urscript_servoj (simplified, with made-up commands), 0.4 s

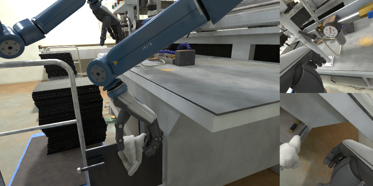R joints 63 29 -125 111 -145 85 -32, 431 -146 633, -22 7 -97, 70 -69 -20, 62, tips 21 25 177, 30 108 178, 5 108 178, -18 109 173, -39 112 155. L joints 31 23 -18 105 20 -91 22, 793 256 970, 0 0 -100, -100 0 0, 136, tips 21 15 175, 30 -148 177, 6 -149 178, -18 -150 173, -40 -147 146. Torso joints 450. Camera 35 -461 978, 78 55 -30, 57 -82 -4
right: servoj([1.0981, 0.4978, -2.1770, 1.9433, -2.5275, 1.4826, -0.5544])
right: rq_move(139)
right: set_thumb([0.021, 0.025, 0.177])
right: set_index([0.030, 0.108, 0.178])
right: set_middle([0.005, 0.108, 0.178])
right: set_ring([-0.018, 0.109, 0.173])
right: set_little([-0.039, 0.112, 0.155])
left: servoj([0.5482, 0.4065, -0.3172, 1.8247, 0.3488, -1.5900, 0.3860])
left: rq_move(0)
left: set_thumb([0.021, 0.015, 0.175])
left: set_index([0.030, -0.148, 0.177])
left: set_middle([0.006, -0.149, 0.178])
left: set_ring([-0.018, -0.150, 0.173])
left: set_little([-0.040, -0.147, 0.146])
set_torso([0.450])

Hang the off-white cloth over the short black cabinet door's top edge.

right: servoj([1.0971, 0.4942, -2.1755, 1.9425, -2.5250, 1.4844, -0.5546])
right: rq_move(134)
right: set_thumb([0.021, 0.024, 0.177])
right: set_index([0.030, 0.110, 0.178])
right: set_middle([0.005, 0.109, 0.178])
right: set_little([-0.039, 0.113, 0.155])
